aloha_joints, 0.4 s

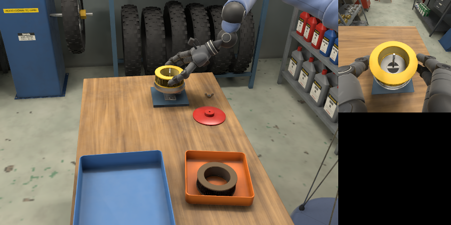R joints 117 72 -119 130 -58 -45 -121, 771 -452 118, 79 -17 -59, -22 -98 0, 114, tips 0 -71 177, 15 65 178, -15 65 178. Torso joints 538. Camera 1122 793 805, -22 -80 -56, -97 25 3
[2.034, 1.248, -2.076, 2.261, -1.004, -0.790, -2.114, 0.75, 0.000, -0.071, 0.177, 0.015, 0.065, 0.178, -0.015, 0.065, 0.178, 0.538]

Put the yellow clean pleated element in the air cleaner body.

[2.028, 1.248, -2.077, 2.262, -0.999, -0.792, -2.115, 0.65, 0.000, -0.057, 0.178, 0.015, 0.054, 0.179, -0.015, 0.053, 0.179, 0.538]
